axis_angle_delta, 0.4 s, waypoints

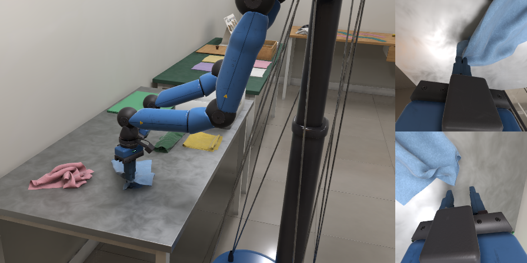R 614 -33 844, 45 16 -88, 89 -4 45, 40. L 471 242 869, 0 -1 -100, -37 -93 1, 2. Base. Camera -127 1472 1612, 26 -89 -38, -96 -29 4

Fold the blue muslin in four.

right position: -0.8 0.1 3.2; rotation: -0.25 0.96 -0.08 0.4; gripper: 4.0
left position: -0.4 -0.1 -0.2; rotation: 0.00 0.00 1.00 8.0; gripper: 0.0
base: 0.0 -0.1 0.0
